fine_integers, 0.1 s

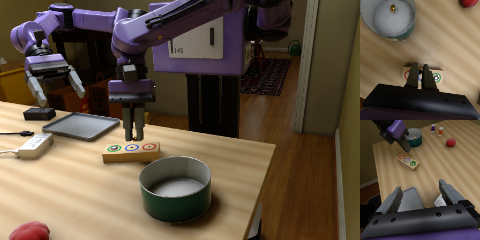R 527 -235 912, 32 67 -66, 92 -38 6, 94. L 581 4 853, 30 10 -95, 31 -95 0, 14. Camera 1074 319 1126, -85 -35 -39, -36 93 -5
52682,-23518,91240,-20945,-14446,-9933,9400,58076,408,85300,-30147,-4841,-4862,1368

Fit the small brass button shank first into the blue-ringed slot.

52696,-23478,91253,-20950,-14445,-9931,9400,56635,-1901,84236,-29976,-4964,-5532,8
